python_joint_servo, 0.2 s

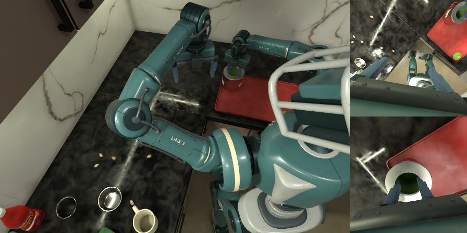R joints 95 -2 -108 45 -74 81 -93, 580 4 95, 1 0 -100, -66 -76 -1, 44. L joints -11 132 46 107 -41 101 -137, 326 259 394, 0 0 -100, 0 -100 0, 110. Torso joints 397. Base. Camera -166 356 927, 54 -2 -84, -14 -99 -7
right.servo_j([1.662, -0.042, -1.877, 0.794, -1.288, 1.411, -1.627])
right.gripper.move(0.044)
left.servo_j([-0.190, 2.300, 0.800, 1.868, -0.717, 1.756, -2.383])
left.gripper.move(0.110)
torso.move(0.397)
base.move(0.000, 0.000, 0.000)

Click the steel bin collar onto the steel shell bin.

right.servo_j([1.641, -0.048, -1.883, 0.777, -1.295, 1.398, -1.637])
right.gripper.move(0.052)
left.servo_j([-0.196, 2.304, 0.799, 1.863, -0.718, 1.755, -2.387])
